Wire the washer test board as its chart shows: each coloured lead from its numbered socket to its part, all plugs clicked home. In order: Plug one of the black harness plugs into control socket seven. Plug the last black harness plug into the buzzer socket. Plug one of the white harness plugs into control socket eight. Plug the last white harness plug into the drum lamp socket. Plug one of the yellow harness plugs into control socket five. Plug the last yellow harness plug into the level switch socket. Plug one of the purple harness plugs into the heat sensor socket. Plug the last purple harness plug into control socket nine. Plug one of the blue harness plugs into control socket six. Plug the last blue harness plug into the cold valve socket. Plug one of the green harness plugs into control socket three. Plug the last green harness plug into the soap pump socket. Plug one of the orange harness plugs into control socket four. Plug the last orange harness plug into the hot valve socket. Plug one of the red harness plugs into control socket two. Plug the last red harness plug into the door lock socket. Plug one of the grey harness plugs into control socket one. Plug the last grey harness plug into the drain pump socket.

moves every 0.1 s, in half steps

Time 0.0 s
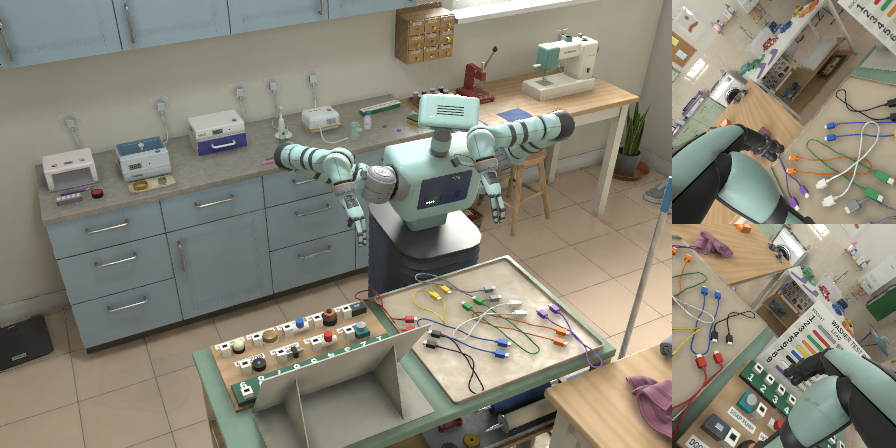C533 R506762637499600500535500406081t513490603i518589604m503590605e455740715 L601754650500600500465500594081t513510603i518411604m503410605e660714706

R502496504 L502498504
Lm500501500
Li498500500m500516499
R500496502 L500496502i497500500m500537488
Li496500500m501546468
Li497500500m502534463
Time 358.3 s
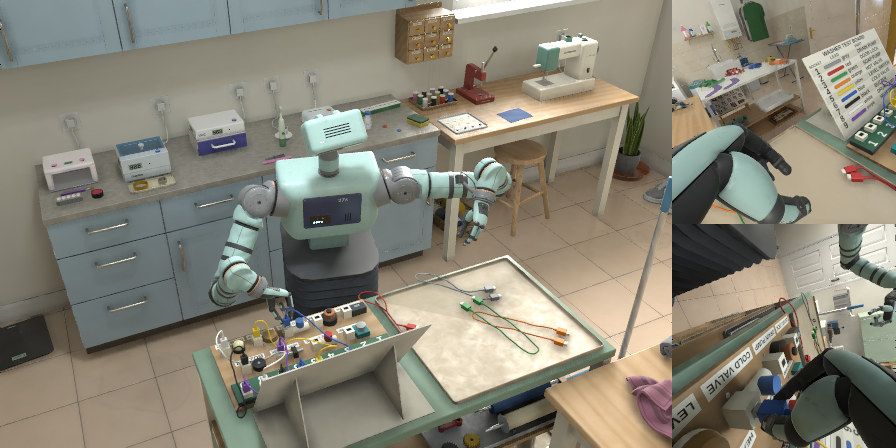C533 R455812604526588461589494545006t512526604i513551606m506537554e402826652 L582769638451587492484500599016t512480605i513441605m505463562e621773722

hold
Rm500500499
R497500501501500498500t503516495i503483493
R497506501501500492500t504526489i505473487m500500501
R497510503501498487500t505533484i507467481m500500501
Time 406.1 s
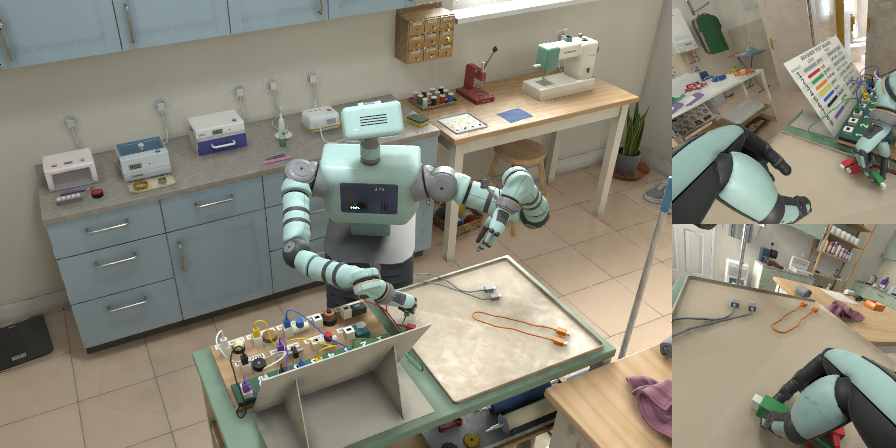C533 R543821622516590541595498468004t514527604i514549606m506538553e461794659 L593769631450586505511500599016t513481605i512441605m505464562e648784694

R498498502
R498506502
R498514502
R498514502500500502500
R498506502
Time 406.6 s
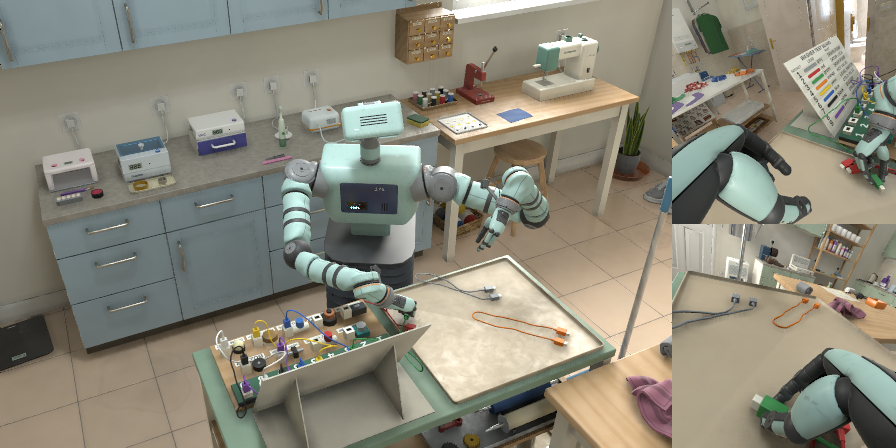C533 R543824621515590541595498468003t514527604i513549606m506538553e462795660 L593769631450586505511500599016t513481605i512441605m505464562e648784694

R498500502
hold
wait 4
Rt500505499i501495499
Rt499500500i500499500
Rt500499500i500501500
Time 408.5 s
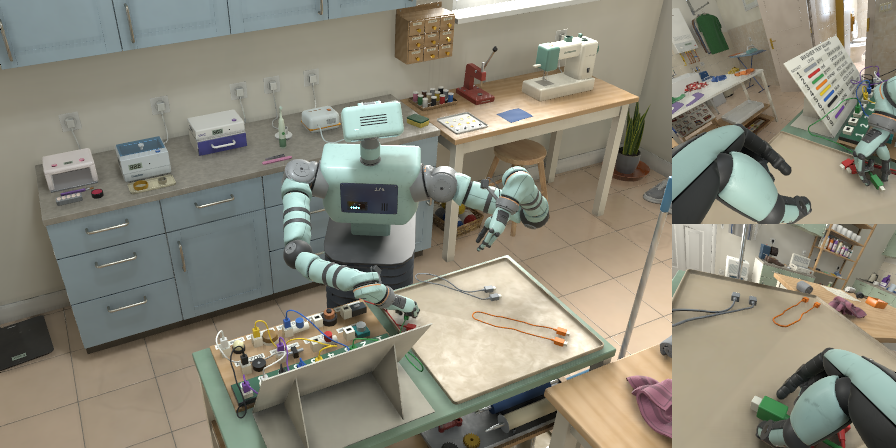C533 R543824621515590541595499468017t513519605i513559605m505537562e462795660 L593769631450586505511500599016t513481605i512441605m505464562e648784694

Rm500500501
R496486497
R493466489
R487446478502500498500
R480428469506500499500
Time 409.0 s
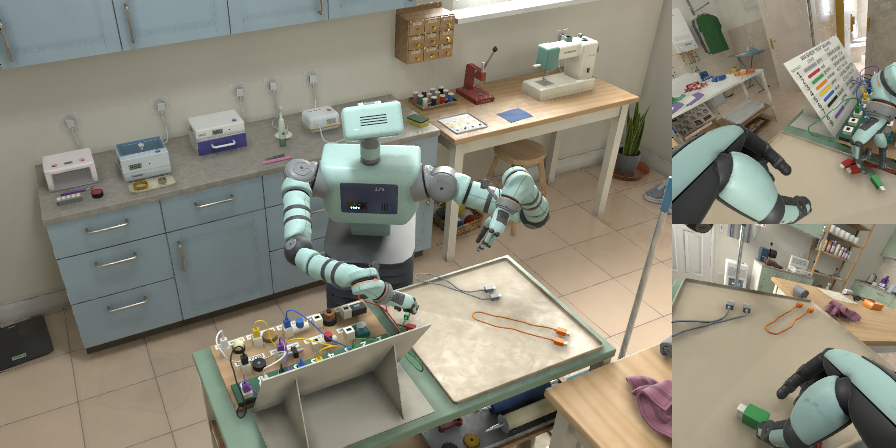C533 R541816617516589542595499468016t513519605i513560605m505537562e463791658 L593769631450586505511500599016t513481605i512441605m505464562e648784694

R478440469510500497500
R479474479515500496500
R485508494512500498500
R495528507506500499500
R500528512
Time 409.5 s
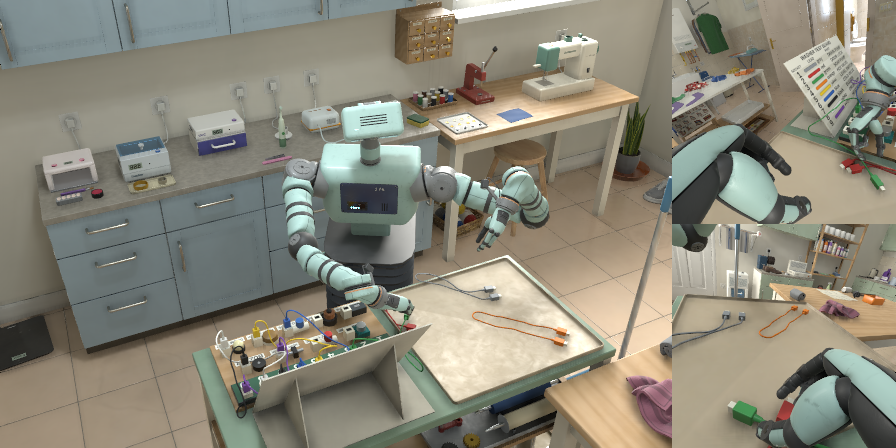C533 R538815614518584551595500468016t513519605i513560605m505537562e466786657 L593769631450586505511500599016t513481605i512441605m505464562e648784694

R499514508
hold
hold
hold
R505506511498500500500t500502500
R510516517496500501500t500507499i500495499m500500499
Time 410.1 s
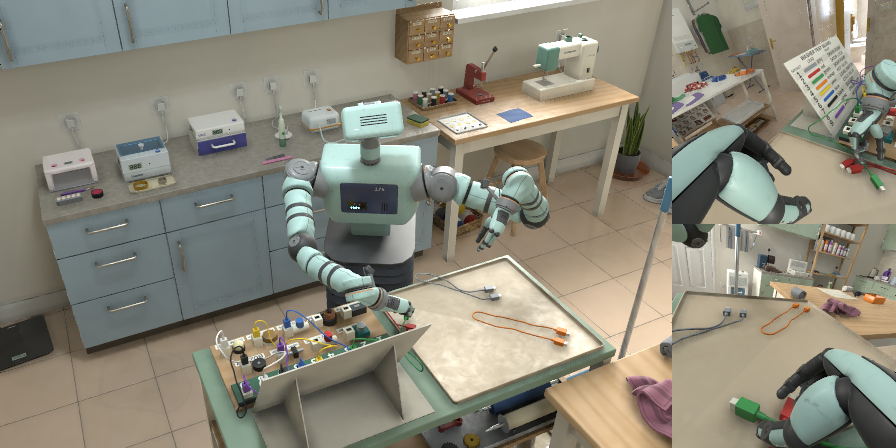C533 R539816615517584551595500468016t513519605i513560605m505537562e466788658 L593769631450586505511500599016t513481605i512441605m505464562e648784694

R512520520494500501500t500502500i500498500m500500501
R512520520494502501500t500503499i500498500m500500501
R508522517t501506498i501494499m500500499
R504520517t500499500i500500501m500501500
R502516514i500501501m500500501
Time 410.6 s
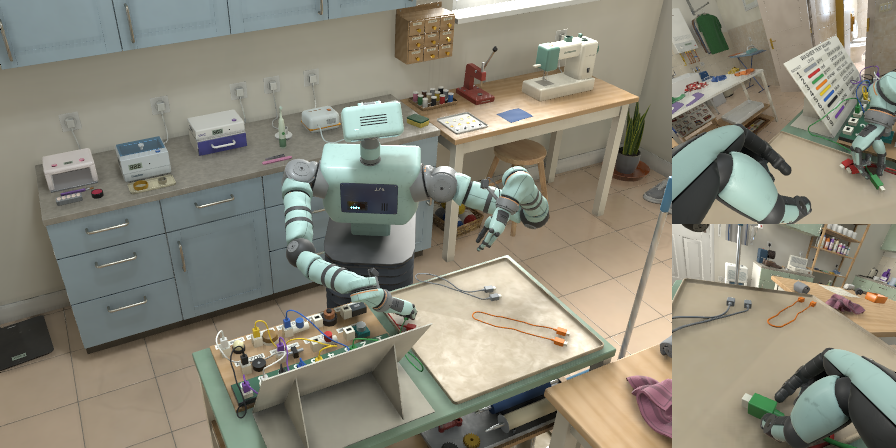C533 R542823619517587547594500467007t513526603i513554605m505537562e464794659 L593769631450586505511500599016t513481605i512441605m505464562e648784694

R501508510m500500501
R499504506
hold
Rt500499500
Rt500503500i500496499
Rt500505500i500494499
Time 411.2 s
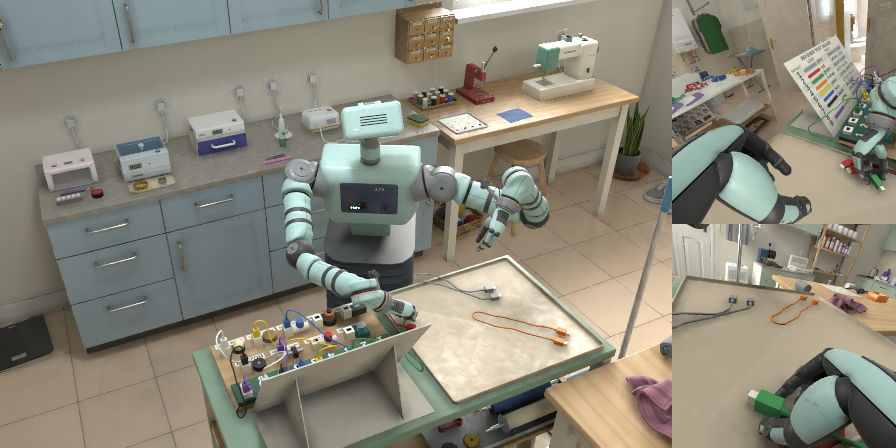C533 R542825620517587547594500467011t513522604i513556606m505537563e464795660 L593769631450586505511500599016t513481605i512441605m505464562e648784694

Ri500494500
Rt500504500
Rt500504500i500496500
Rt500501499i500497499
Rt500505498i501493497m500500498
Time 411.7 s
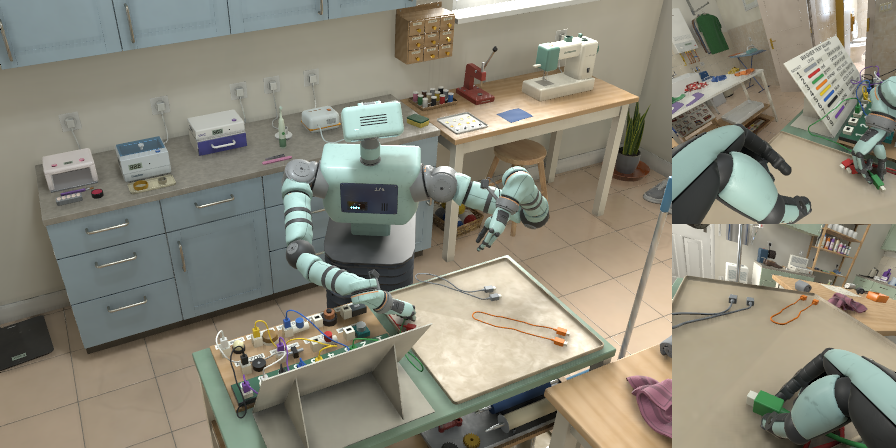C533 R542825620517587547594500467004t513527605i513551606m505537563e464795660 L593769631450586505511500599016t513481605i512441605m505464562e648784694

Rt501510497i502489496m500500497
Rt501512496
R498492502m500500497
R498486502
R499476504t501511497i501489496m500500497
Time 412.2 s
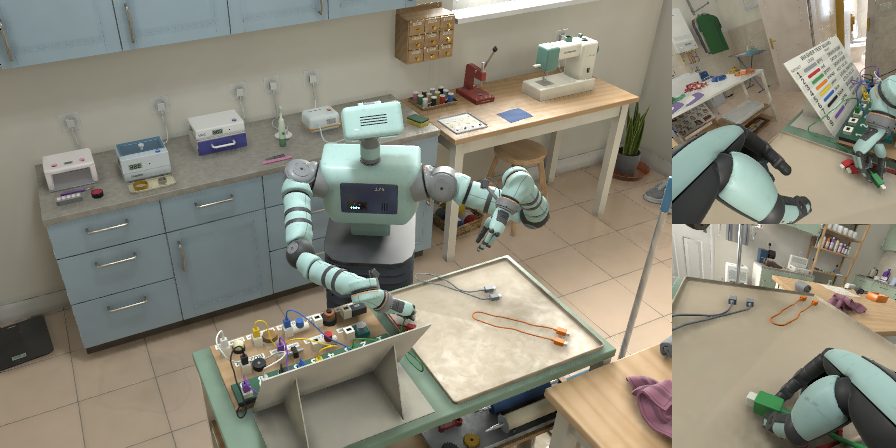C533 R542824620517587547594500467003t513528604i513549605m505537559e464795660 L593769631450586505511500599016t513481605i512441605m505464562e648784694

R499468504
R497466504
R497468504i502489496m500500498
R498478502
hold
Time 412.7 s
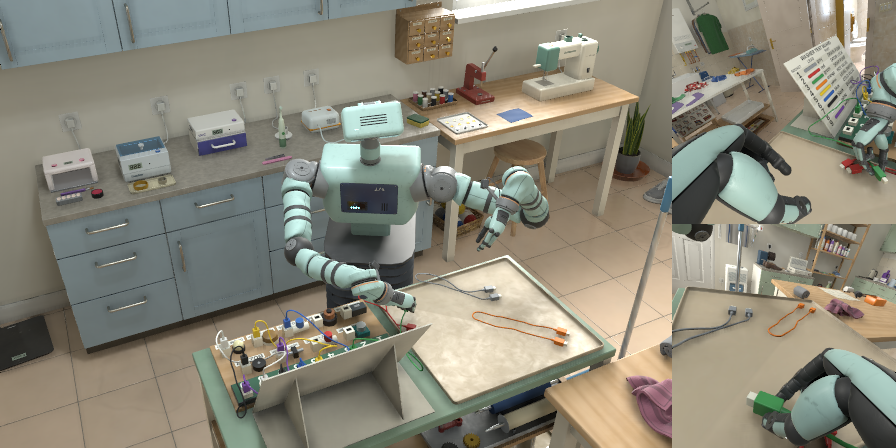C533 R542817620517587547594500467003t513528604i513549605m505537556e463792658 L593769631450586505511500599016t513481605i512441605m505464562e648784694

Rm500500498
hold
R499492504t502513496i502487495m500501498
R497470504498498500500t502518493i503483492
R496444501i503482492
R494416501496496501500t502519493
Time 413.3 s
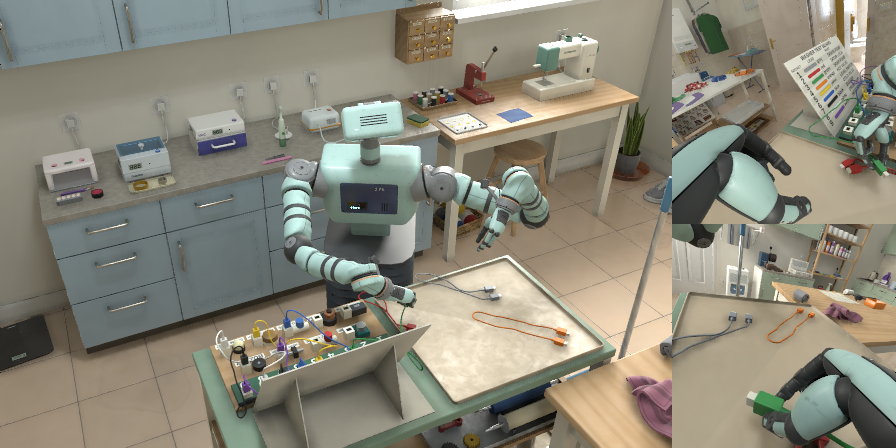C533 R542811620517587547595499468003t513528604i515549605m505538553e463788657 L593769631450586505511500599016t513481605i512441605m505464562e648784694

R490394499492494503500i502482492
R479388491483486504500t504518493i497482492
R466394483473478507500t508517493
R458420484465472507500
R449448485459470507500
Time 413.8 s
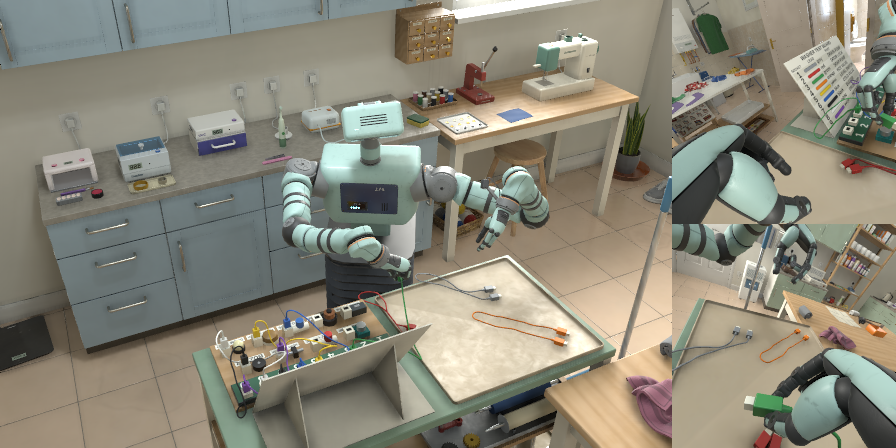C533 R536786616507594533598499481002t511529604i517549605m505538553e462770654 L593769631450586505511500599016t513481605i512441605m505464562e648784694

R443468488457468504500
R441482490457468502500
R439492490458468500500
R437502488458468498500
R436514479460468495500
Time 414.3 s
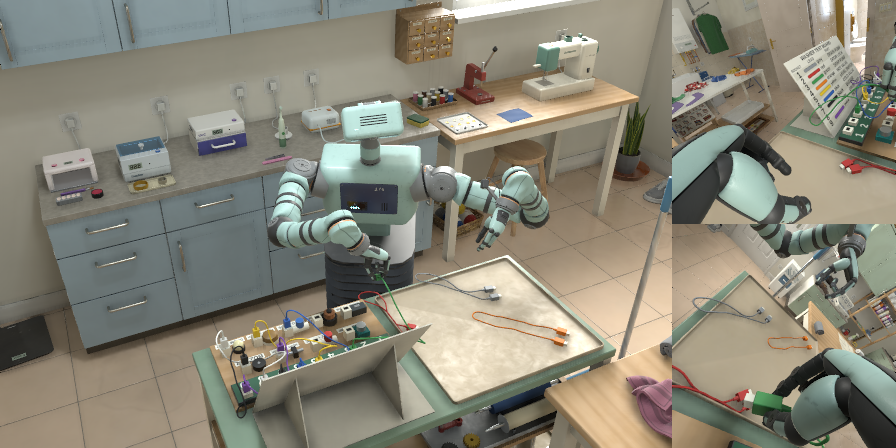C533 R519782610502599489599500514002t513529604i517549605m505538553e451772655 L593769631450586505511500599016t513481605i512441605m505464562e648784694

R438526468461468491500
R440548450465472491500t506518493i500480491
R446568436469476492500
R461582444477482493500
R475588460485488494500t503518493i503482492
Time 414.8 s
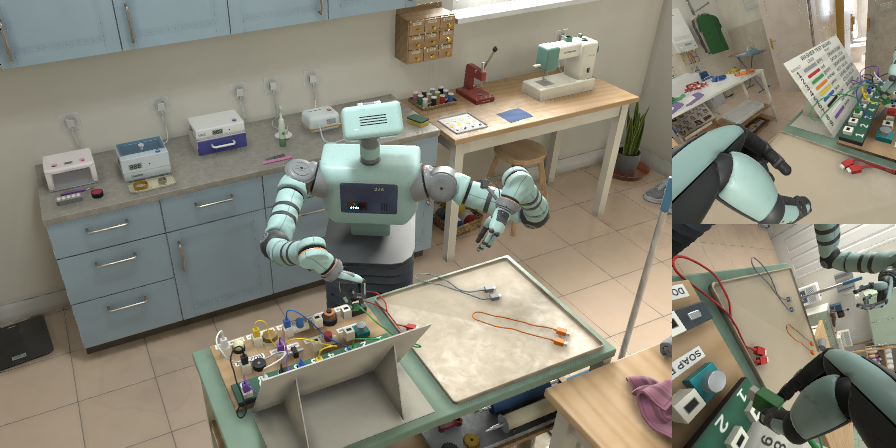C533 R505797595517591462592499539002t518529604i513549605m505538553e446787658 L593769631450586505510500599016t513481605i512441605m505464562e648785694

R485574478490494497500
R493556493t499518493
R498530502
hold
hold
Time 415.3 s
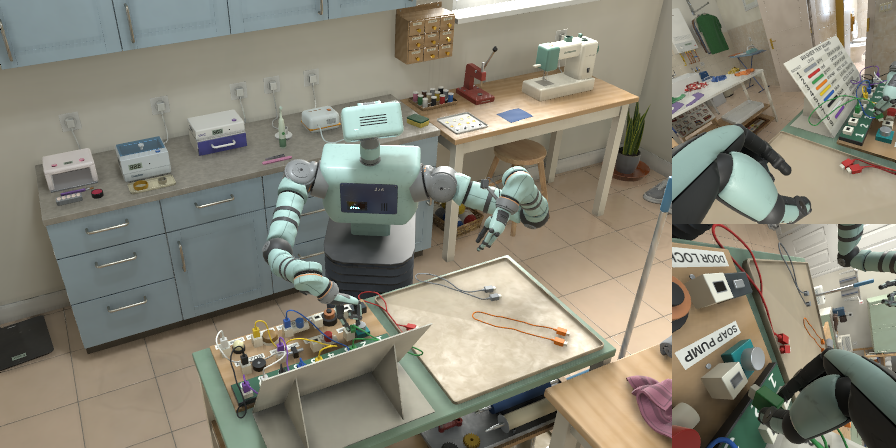C533 R503810592519589459591500541002t518529604i513549605m505538553e446794660 L593769631450586505511500599016t513481605i512441605m505464562e648785694

R498498502t498518493i503482492
hold
hold
Ri496480490
Rt506517493
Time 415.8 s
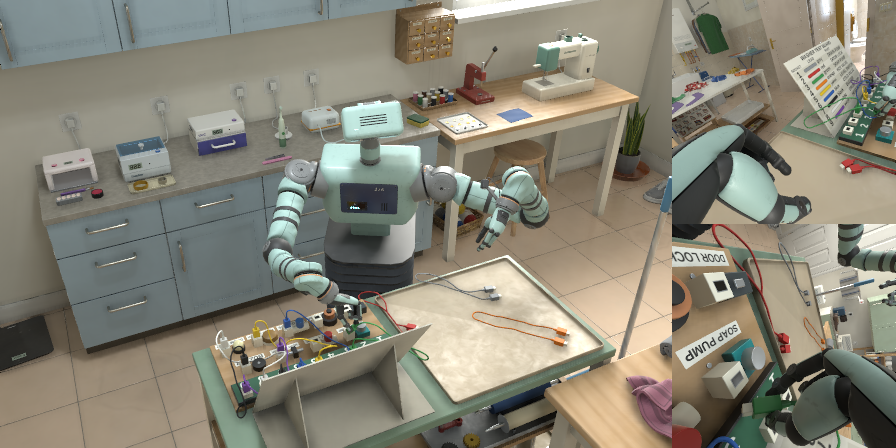C533 R503810592519589459591500541000t510530603i521548605m505538553e446794660 L593769631450586505511500599016t513481605i512441605m505464562e648785694

hold
Rt509516494i499482492
R500506502t509515495i500485494
R502520500t506514495i499486494
R499518504t504513496i499487495
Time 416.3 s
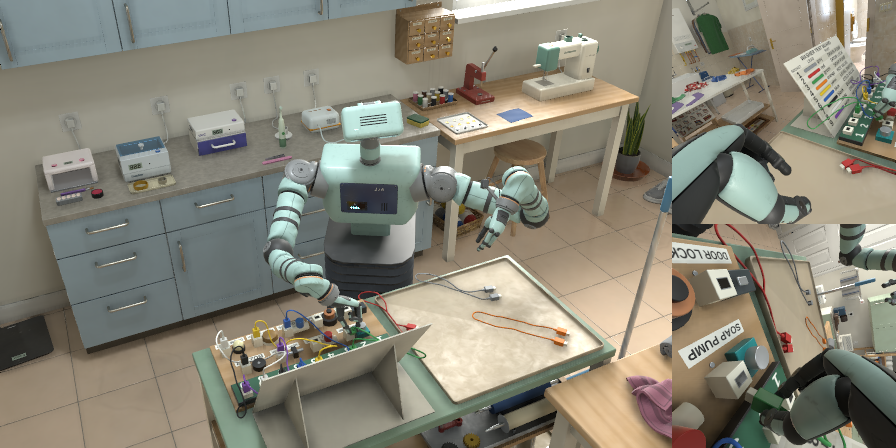C533 R503812592519589459591500541003t517528604i514549605m505538553e447795661 L593769631450586505511500599016t513481605i512441605m505464562e648785694

R495508507t501512497i501489496
R492502515
R489494519t501511496i502490496
R489492519
R492490515
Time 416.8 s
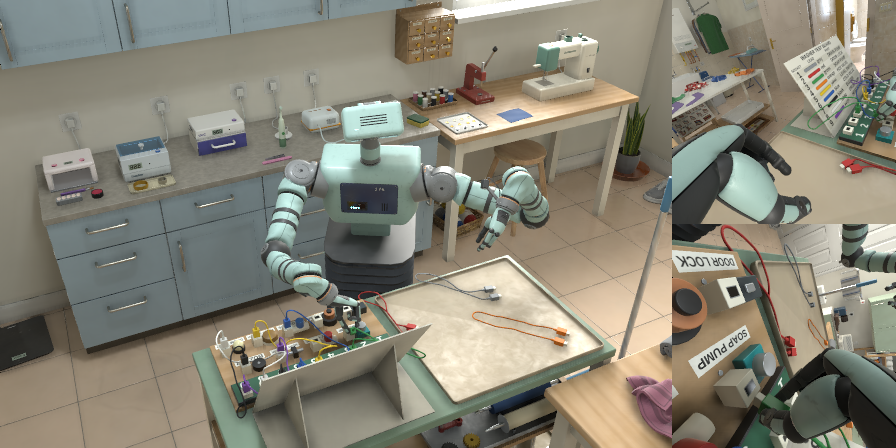C533 R502813594519589458591500541003t516528604i513550605m505538553e444797662 L593769631450586505511500599016t513481605i512441605m505464562e648784694

R492492513t500509497
R494492513
R494492513
R494492511
R495494507
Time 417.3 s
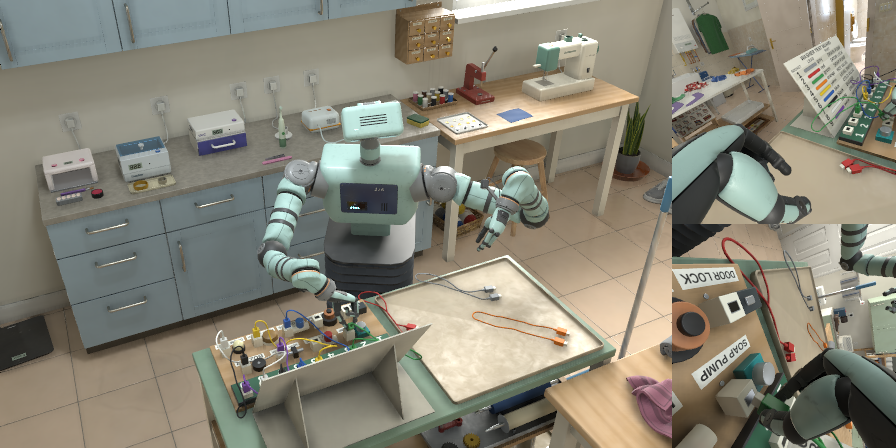C533 R501811597519589458591500541003t516528604i514550605m505538553e442798663 L593769631450586505511500599016t513481605i512441605m505464562e648785694

R497496506
R500490502
R500480498
R500478498t498509497
R498484502
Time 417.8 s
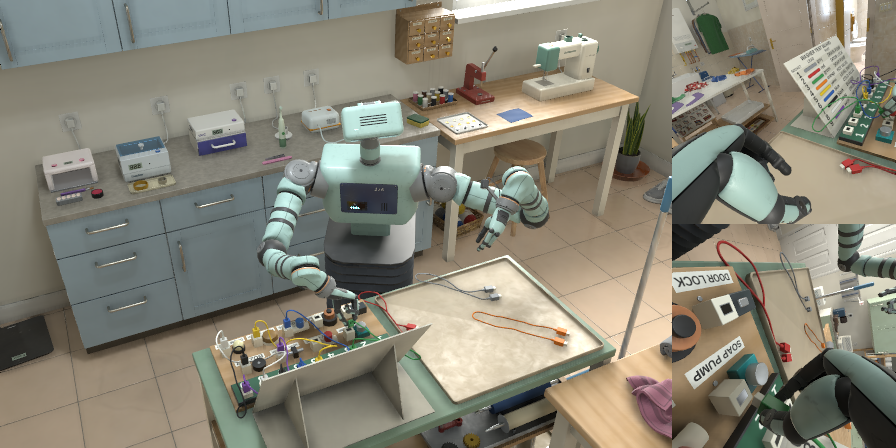C533 R501809597519589459591500541003t516528604i514550605m505538553e442796662 L593769631450586505511500599016t513481605i512441605m505464562e648785694

R498490502
hold
hold
hold
R499470504
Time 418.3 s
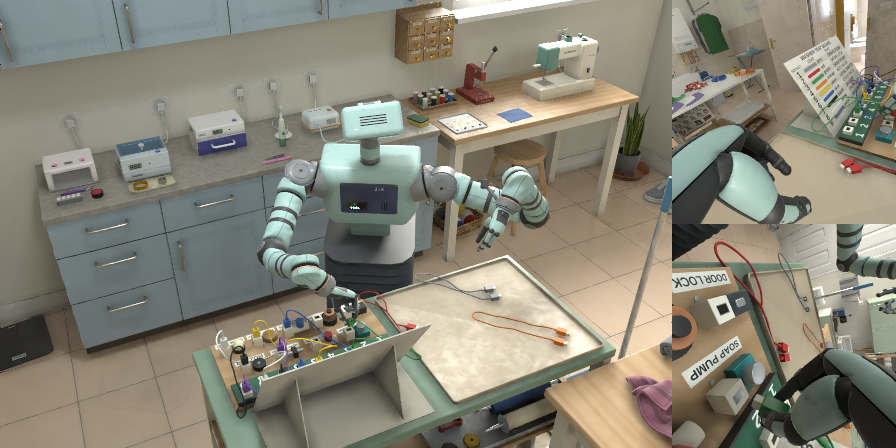C533 R501808597519589459591500541003t514528604i514549605m505538553e442795662 L593769631450586505511500599016t513481605i512441605m505464562e648785694

R501440504502502502500t501515495i502485494
R511416510510508503500t501518493i503481492
R522404515516514504500t501519493
R536414521525522507500
R547432526535530509500
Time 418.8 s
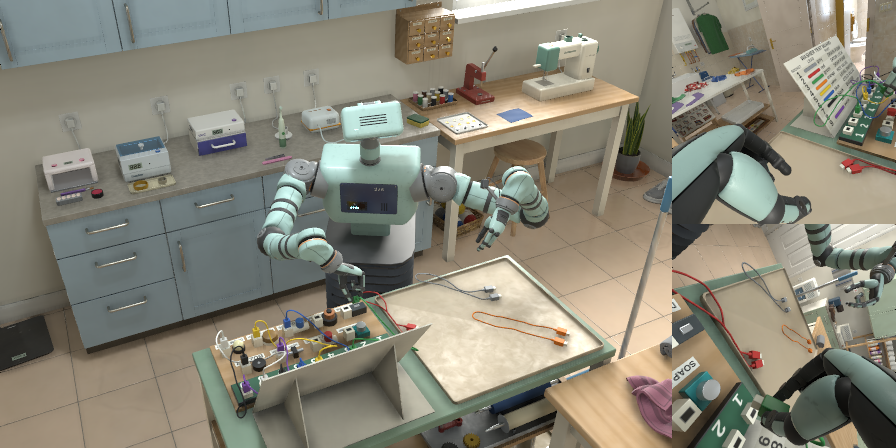C533 R506788600511594468595499531003t514528604i515549605m505538553e444779657 L593769631450586505511500599016t513481605i512441605m505464562e648785694

R556454532539532507500
R560472534540532505500
R560484534540532501500
R562492536540532499500
R562504536541532497500
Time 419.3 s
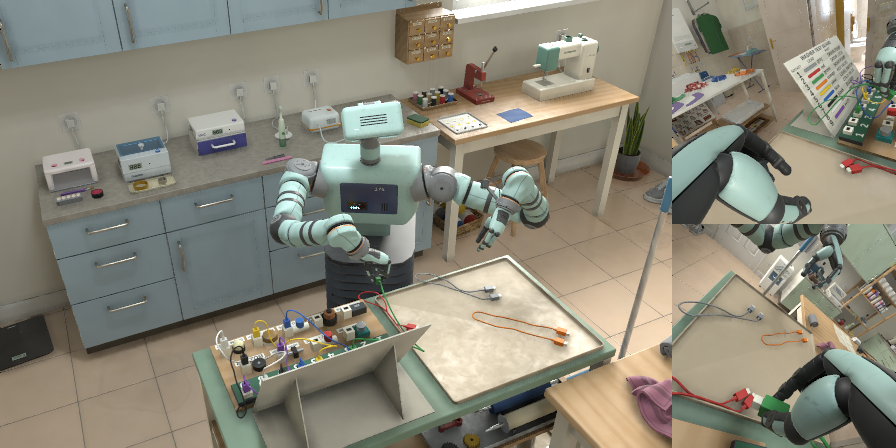C533 R521781608502600501600498503003t514528604i515549605m505538553e455768655 L593769631450586505511500599016t513481605i512441605m505464562e648784694

R562518536539534495500
R560540536538532491500
R554566533536530489500
R543590528532526490500
R531604522523520491500
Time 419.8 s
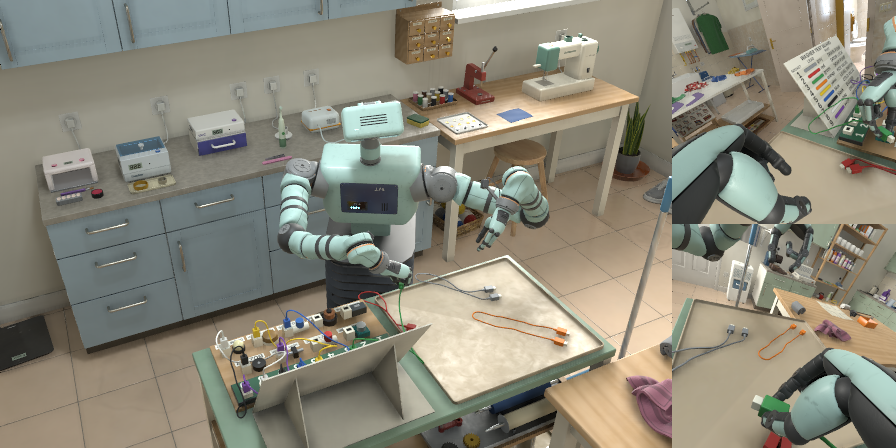C533 R539796619514592537595498470003t514528604i515549605m505538553e459779655 L593769631450586505511500599016t513481605i512441605m505464562e648784694

R522606517515514494500
R514600514511510495500
R507580509504506497500
R501556504
R498528502500502500500
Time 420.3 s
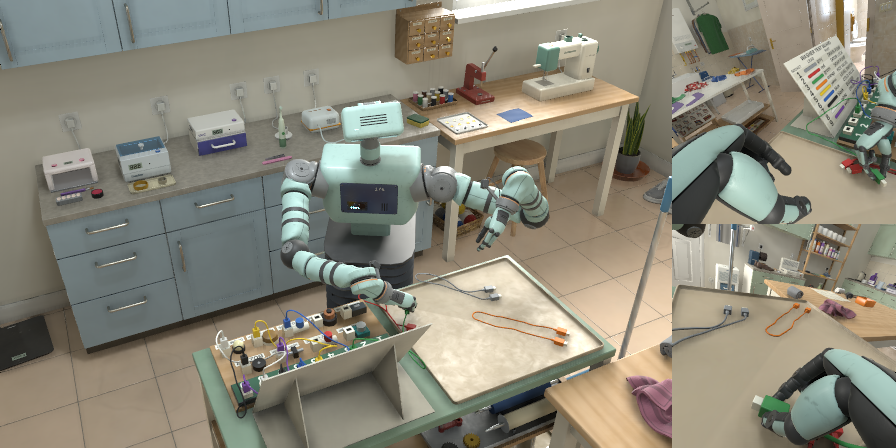C533 R543820622521587544592497462003t513528604i515549605m505538553e460796660 L593769631450586505511500599016t513481605i512441605m505464562e648784694

hold
R497498504
hold
hold
R498506502
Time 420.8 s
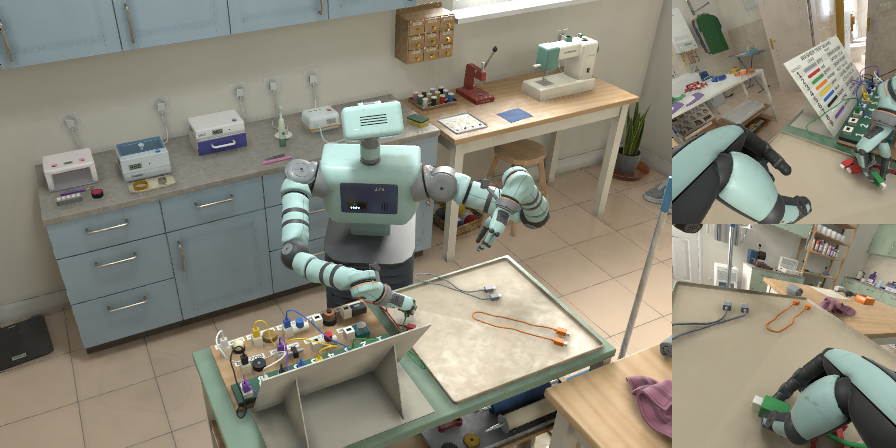C533 R543821622521587544592497461003t513528604i515549605m505538553e460796660 L593769631450586505511500599016t513481605i512441605m505464562e648784694

R498516502498498498500
R497514504t503519493
R497506504500500500500
hold
hold
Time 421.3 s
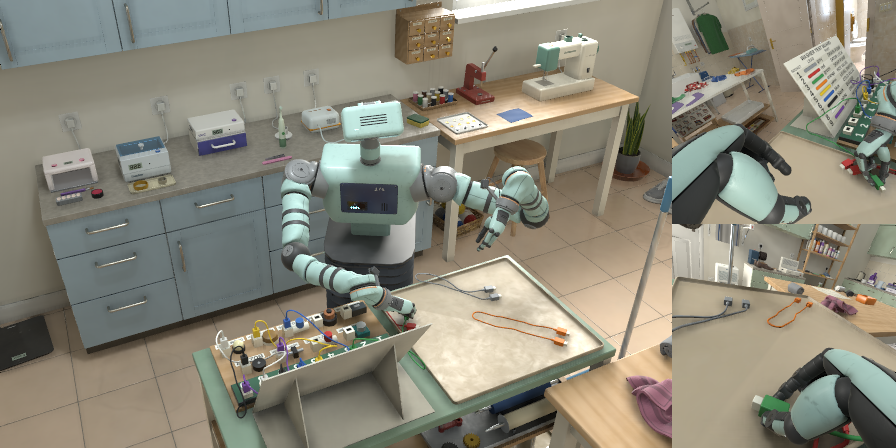C533 R543825622521587544592496462002t514528604i515549605m505538553e460798661 L593769631450586505511500599016t513481605i512441605m505464562e648784694

hold
hold
hold
hold
hold
hold
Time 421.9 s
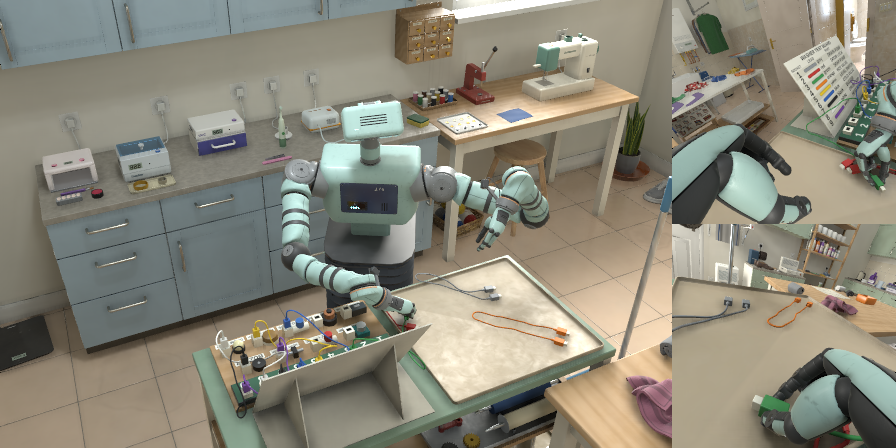C533 R543825622521587544592497462002t514528604i515549605m505538553e460798661 L593769631450586505511500599016t513481605i512441605m505464562e648784694

hold
hold
hold
hold
hold
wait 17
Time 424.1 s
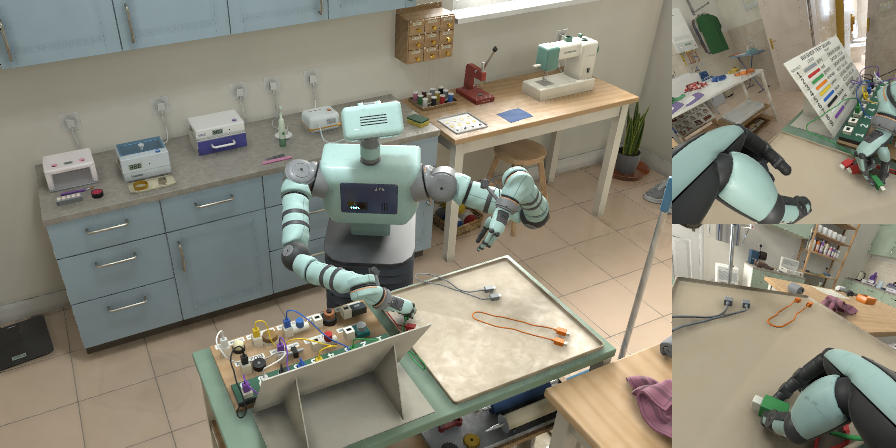C533 R543825622521587544592497462002t514528604i515549605m505538553e460798661 L593769631450586505511500599016t513481605i512441605m505464562e648784694

hold
hold
hold
hold
hold
Rt503518493
